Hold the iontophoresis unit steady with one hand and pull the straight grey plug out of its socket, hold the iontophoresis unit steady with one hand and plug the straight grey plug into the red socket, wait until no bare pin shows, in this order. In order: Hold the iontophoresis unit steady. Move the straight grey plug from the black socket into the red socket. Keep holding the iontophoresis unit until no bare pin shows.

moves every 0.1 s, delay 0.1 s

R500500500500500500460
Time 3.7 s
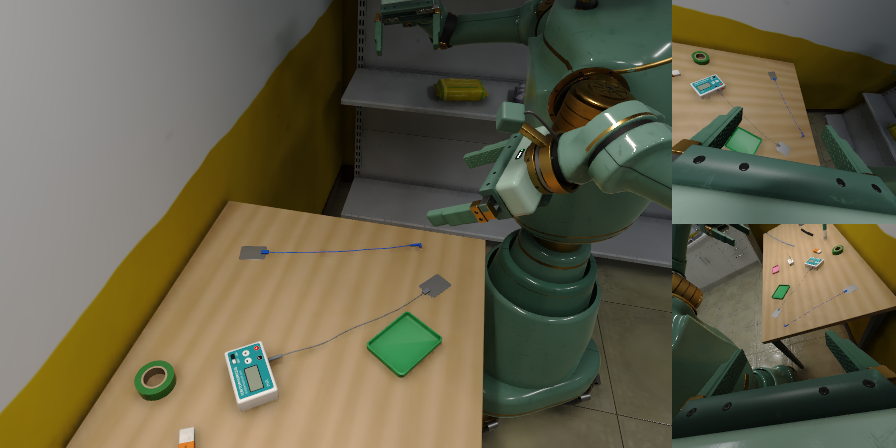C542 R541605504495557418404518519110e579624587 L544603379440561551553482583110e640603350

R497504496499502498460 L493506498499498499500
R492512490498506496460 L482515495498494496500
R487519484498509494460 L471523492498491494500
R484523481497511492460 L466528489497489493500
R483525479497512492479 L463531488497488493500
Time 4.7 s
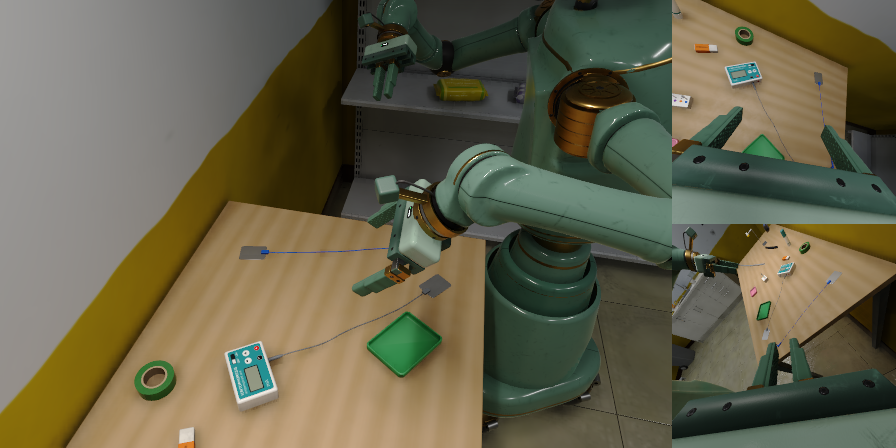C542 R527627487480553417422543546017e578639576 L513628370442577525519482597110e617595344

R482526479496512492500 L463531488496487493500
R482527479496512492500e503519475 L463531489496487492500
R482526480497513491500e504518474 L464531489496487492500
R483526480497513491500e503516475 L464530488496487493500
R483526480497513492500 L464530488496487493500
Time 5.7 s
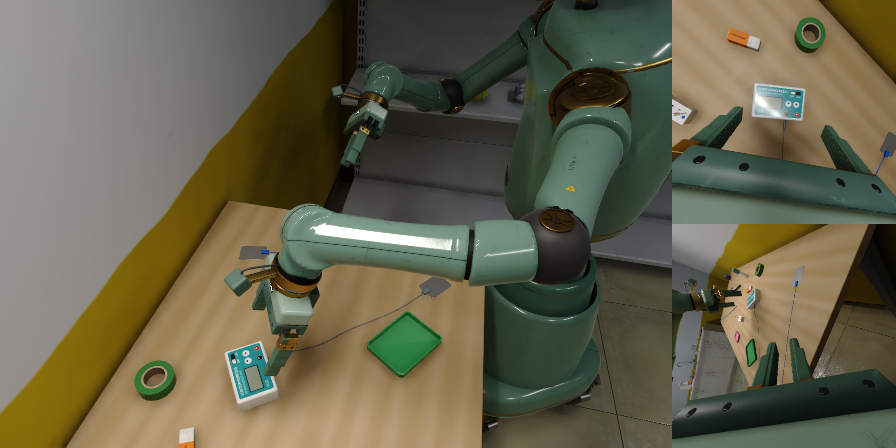C542 R508655466461552424465568565017e581656549 L473661358463593493471496596110e565607355

R492512491499506496500 L483514494497493497500
R494510493499505497500 L487510496498495498500
R497505495 L492506498499497499500
L497502498
R501500500500501500500 L500499499499499500500
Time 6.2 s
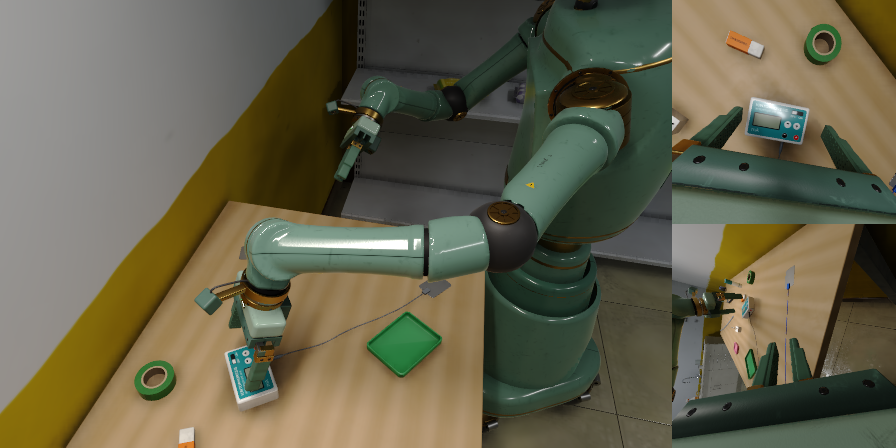C542 R505660462458553426473571565017e581657544 L467667356468594488463499593110e556610362

R501500501
hold
R500499500 L499504497
L497512493500499500500
L496518493500498500500
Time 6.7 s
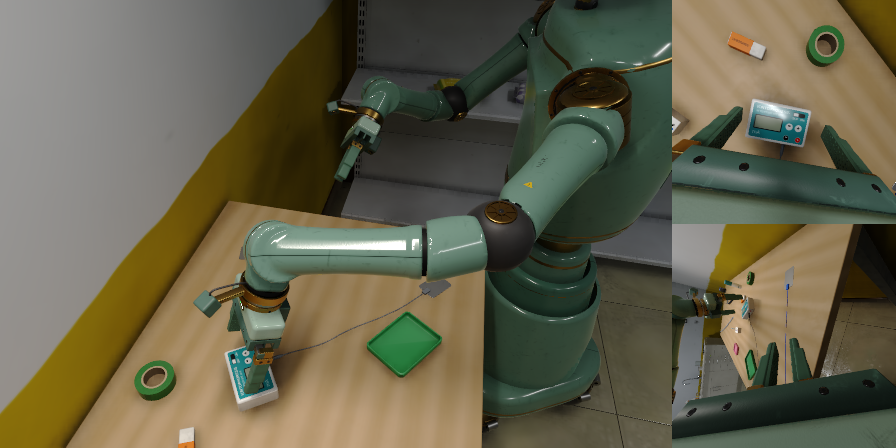C542 R505660462457553426474571566017e582657544 L466668355468594487463500593110e556610363

L496520496
L497519498
L499517498
L499513499
L499510500
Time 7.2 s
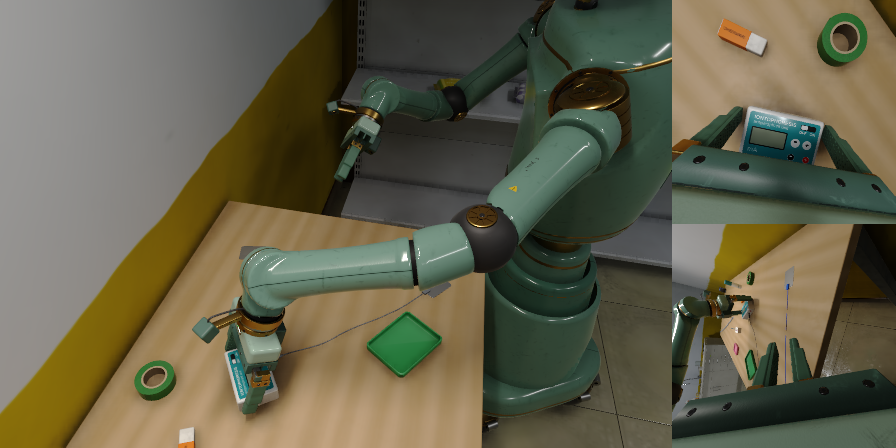C542 R505660462457553426474571566017e582657544 L464679353469594487461500592110e552615367

L500505500
hold
L501500500
L501500500500500500476
hold
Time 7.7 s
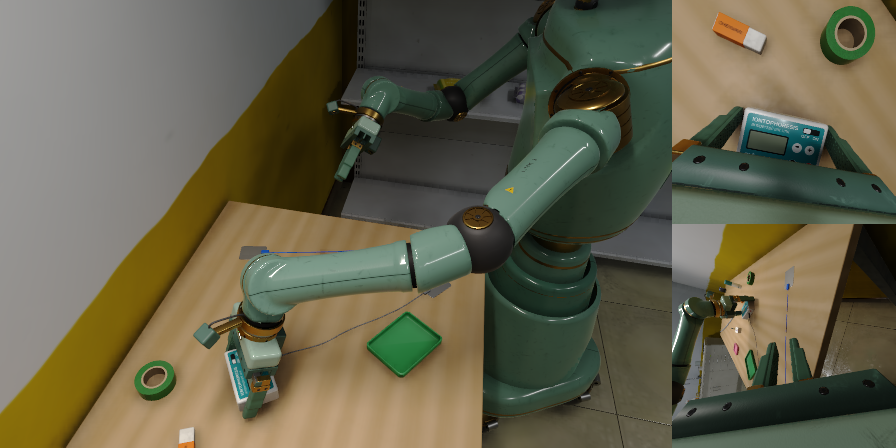C542 R505660462457553426474571566017e582657544 L464681353469594487461500592100e552616368

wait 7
L501498501
hold
hold
L501498501
R500501498 L503492508
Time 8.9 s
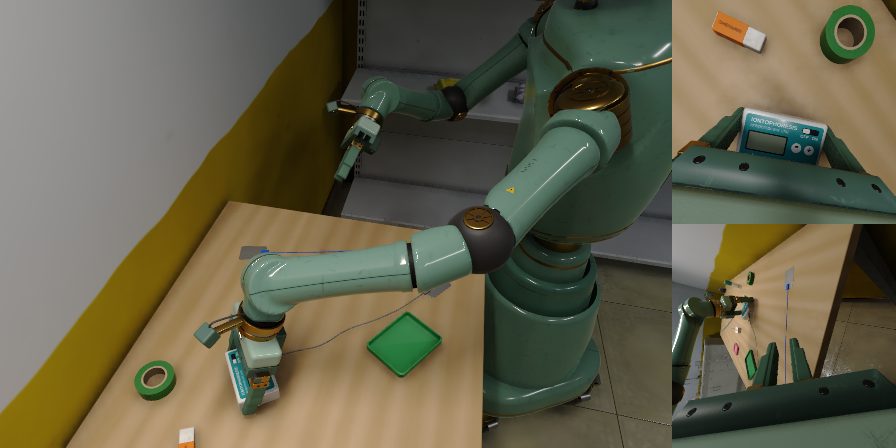C542 R505660462457553426474571566017e582657544 L464681353469594487461500592100e552616367

R499502496 L505486517e508489491
R499503494 L508484528
R498503493 L511486539
R498504492 L512489545500501500500
R498505492 L513491547
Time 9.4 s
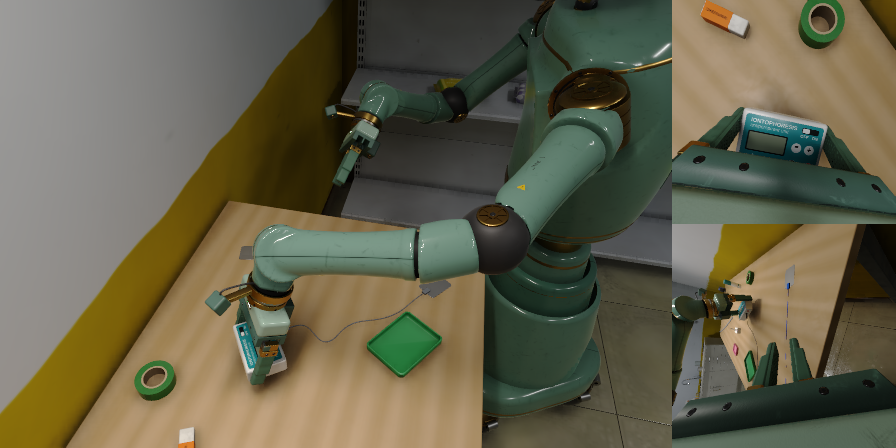C542 R504661459457553426474571566017e581657541 L468674368468594486461501592100e556612363

R498505491e496496497 L513492548
R497505491e495494498 L513493548
R497504492 L513493549501501500500
R498504493 L513494548
R499504493 L514495547
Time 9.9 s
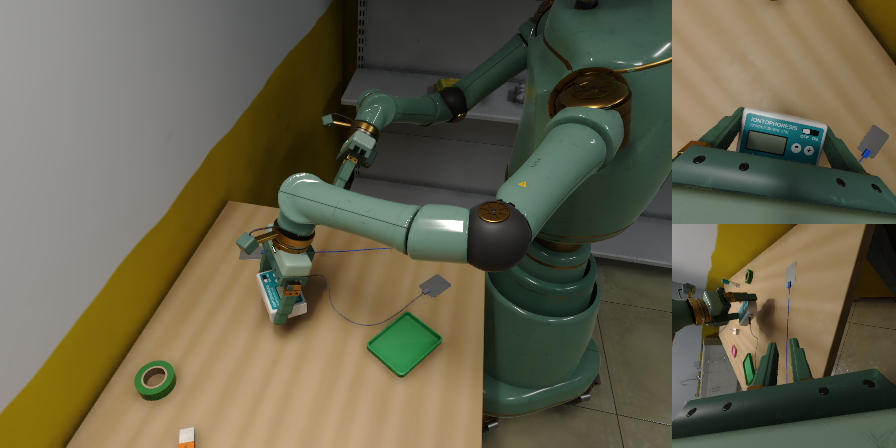C542 R502664454457553426474571566017e579655538 L475671394468594486462500593100e554611365

R499503493e496497498 L513495548
R499503494e495495500 L513495547
R498503495e496495499 L513495546
R499502495 L512496541
R499502496 L511498538
